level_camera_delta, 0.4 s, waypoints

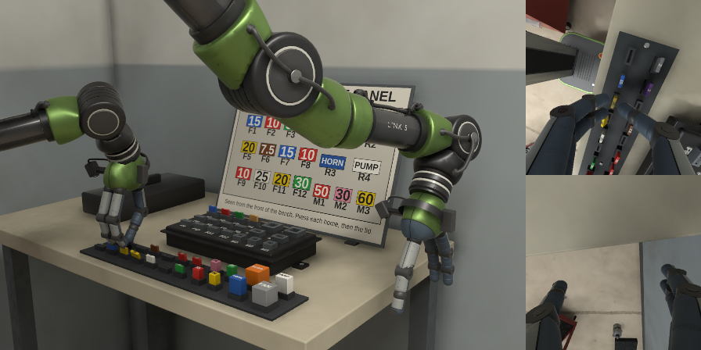R 239 371 844, 0 100 0, 66 0 75, 126, tips 0 -75 146, 12 74 147, -12 74 147. L -253 331 998, -9 99 -9, 45 12 88, 11, tips 0 14 145, 12 -14 147, -12 -14 147. Base. Camera 376, 0 22 98, 100 1 0

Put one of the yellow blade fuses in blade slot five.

R500500500500500500500 L500500500499524496501t500500500i500500500m500500500 B500500500
